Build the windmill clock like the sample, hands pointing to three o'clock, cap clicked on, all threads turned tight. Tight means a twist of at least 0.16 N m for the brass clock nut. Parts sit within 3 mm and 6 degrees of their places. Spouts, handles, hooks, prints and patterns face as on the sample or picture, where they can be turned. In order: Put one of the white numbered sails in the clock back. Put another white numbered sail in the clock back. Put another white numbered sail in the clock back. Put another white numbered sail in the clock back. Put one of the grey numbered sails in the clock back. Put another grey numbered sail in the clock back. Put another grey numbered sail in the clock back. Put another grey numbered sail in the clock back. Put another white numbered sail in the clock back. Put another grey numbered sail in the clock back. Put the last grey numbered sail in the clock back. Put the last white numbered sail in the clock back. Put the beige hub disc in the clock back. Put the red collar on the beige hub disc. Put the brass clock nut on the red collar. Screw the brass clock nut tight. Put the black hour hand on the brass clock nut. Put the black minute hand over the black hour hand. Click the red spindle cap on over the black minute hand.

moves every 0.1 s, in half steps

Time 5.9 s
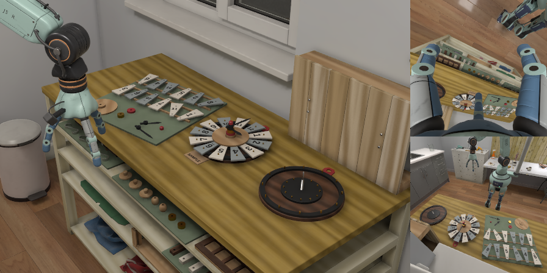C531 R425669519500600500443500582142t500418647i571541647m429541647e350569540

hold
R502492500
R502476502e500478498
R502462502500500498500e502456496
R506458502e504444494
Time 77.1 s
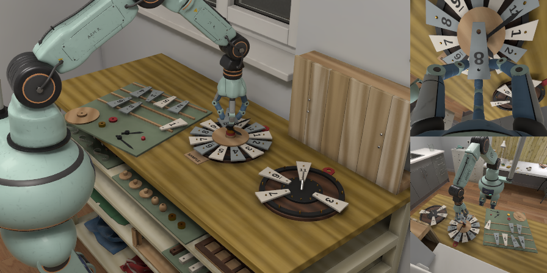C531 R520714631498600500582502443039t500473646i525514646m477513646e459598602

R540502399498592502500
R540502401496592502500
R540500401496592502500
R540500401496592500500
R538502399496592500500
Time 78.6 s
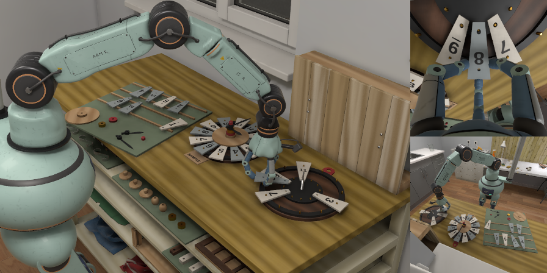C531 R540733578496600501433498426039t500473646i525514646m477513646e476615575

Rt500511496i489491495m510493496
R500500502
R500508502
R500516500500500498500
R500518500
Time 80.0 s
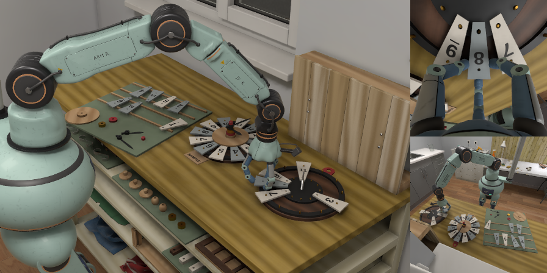C531 R540737578497600501433498426040t500472646i525514646m477513646e477617575

Rt500496500i503502500m497502500
hold
Rm498501500
Rt500498500m498501500
Rm498501500
R500492500
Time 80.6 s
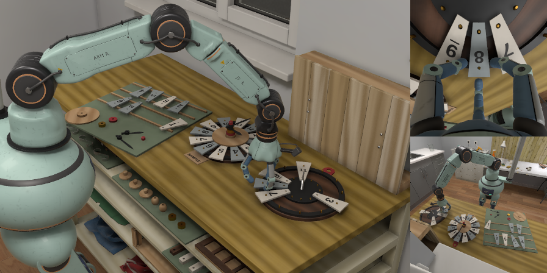C531 R540737578497600501433498426048t500467646i528516646m473516646e477617575

R500476500m498501500
R500450500
R500422500
R490408512500496500500
R469414531500494500500
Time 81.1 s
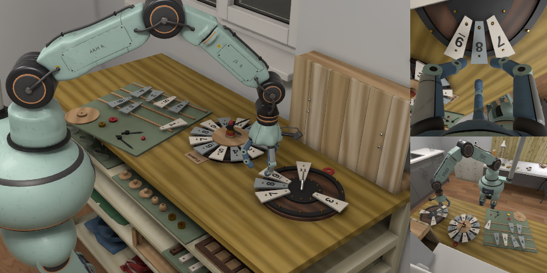C531 R540723578497600501433499426050t500467646i528516646m471517646e472606575

R450436552500490500500
R433472567500486500500
R425496577500484502500
R423504579500484502500
R423506579500486500500
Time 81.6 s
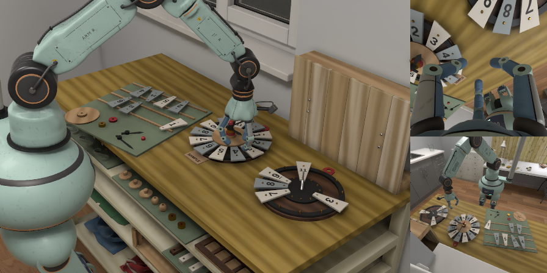C531 R524713595497600500442499418050t500467646i528516646m471517646e461591585

R423506579502486500500
R423506579502484500500
R423506579500484500500
R423506579500484500500
R423506579502484502500
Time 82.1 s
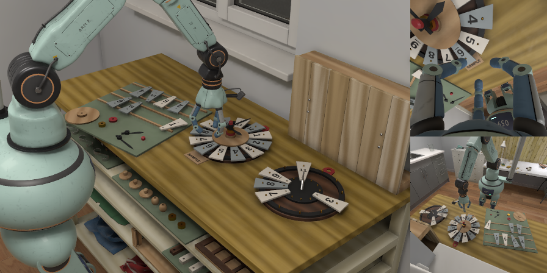C531 R503715617498600500455499411050t500467646i528516646m471517646e451585597

R423506579502484502500
R423506579500486500500
R423506579500486500500
R423506579502484500500
R423506579502484500500
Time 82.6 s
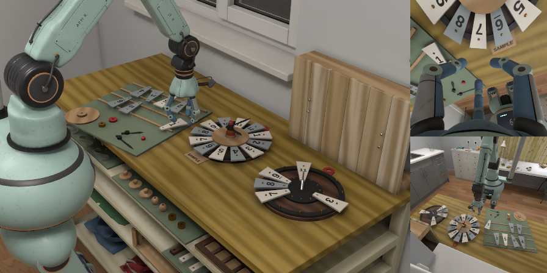C531 R482716639499600499468499405050t500467646i528516646m471517646e441583609

R423506579500484500500
R423506579500484500500
R423506579502484500500
R423506579502484502500
R423508579500484502500
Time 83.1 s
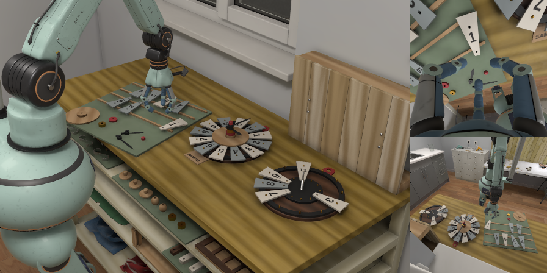C531 R458718663499600499485499401050t500467646i528516646m471517646e430585622

R423508579500486500500
R421506579502484500500
R421506579502484500500
R423506579502484500500
R423506579500484500500
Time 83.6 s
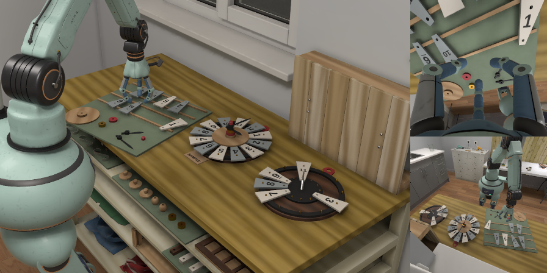C531 R437720684500600499500499400050t500467646i528516646m471517646e419590634

R423506579500484500500
R423508579502486500500
R423510579502486500500
R431526569500486500500
R446552554500488502500
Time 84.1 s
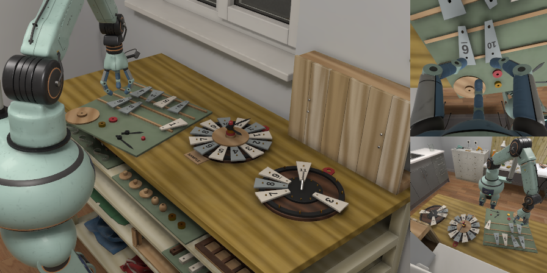C531 R417723706501600499514499401050t500467646i528516646m471517646e407600645

R465562535502492502500
R485552515
R498530504
R500512500
hold
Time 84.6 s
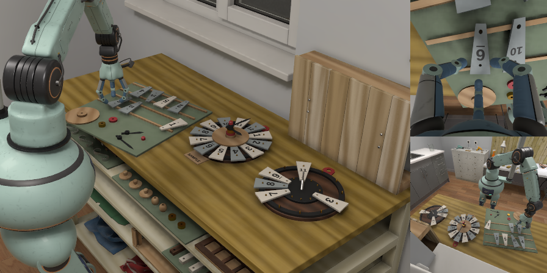C531 R412734710500600499517499402050t500467646i528516646m471517646e405610651

hold
R502500500
hold
hold
R502500500
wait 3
R500502496
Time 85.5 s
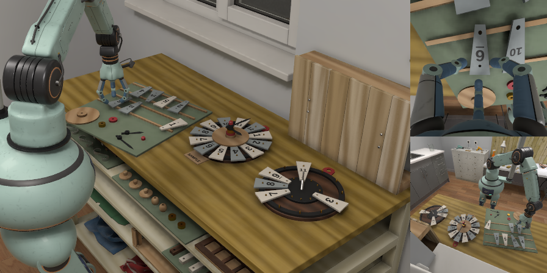C531 R412734710500600500517500402050t500467646i528516646m471517646e405610651

R502506494
R502508496
R500512498
R500514500
R500514500
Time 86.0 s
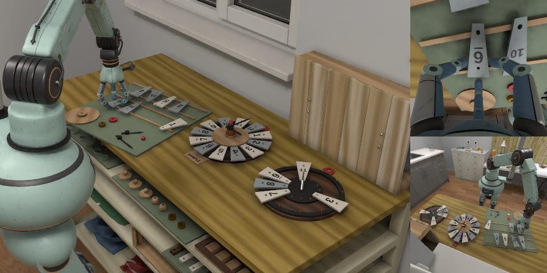C531 R413737710500600499517500402050t500467646i528516646m471517646e405611651

R500510500
R500508500
hold
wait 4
R498500500
hold
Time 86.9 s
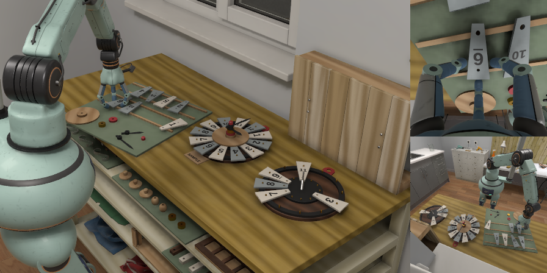C531 R413739710500600500517500402050t500467646i528516646m471517646e405612652

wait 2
Rt500504500i496498500m503498500
hold
R500500502t500504500
Rt500504500i497498500m503498500
Rt500499500i501500500m503498500
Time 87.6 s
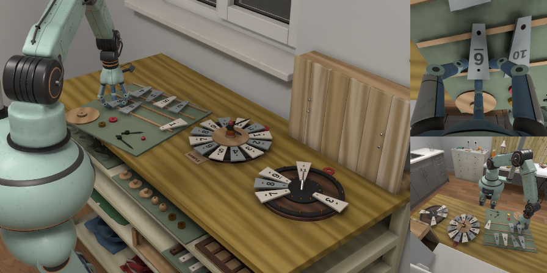C531 R412739710500600500517500402042t500471647i525515647m475515646e405612652

Rt500501500i498498500m501499500
Rt500506498i492495497m506497498
Rt500511497i486492495m510494496
Rt500511496i486492494m512493495
hold
R500492500
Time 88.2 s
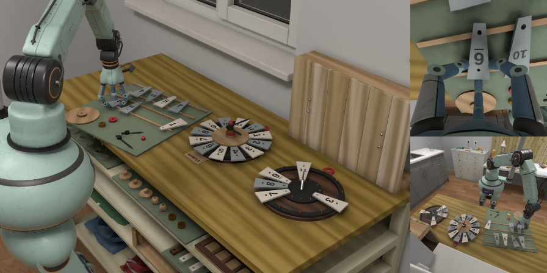C531 R412739710500600500517500402039t500472646i523515646m476513646e405612652

R500476500
R502452498i488491495m511495496
R506424492
R521418477
R542430454498498500500
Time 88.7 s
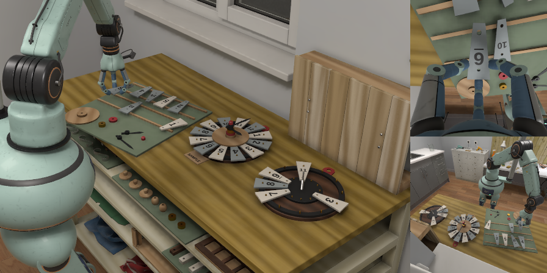C531 R416722706500600500518500402039t500472646i523514646m476514646e406601646

R559454434
R567478423498498500500
R571494419
R571498419498498500500
R571496419
